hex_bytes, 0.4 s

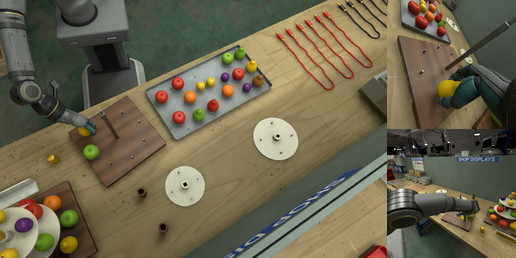R -321 832 339, 0 100 0, 94 0 -34, 41, tips 13 12 104, 17 64 105, 3 65 105. Base. Camera 909, 6 92 38, 100 -6 0

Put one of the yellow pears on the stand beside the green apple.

801804807800800800AE7800800800800800800800800800800800800
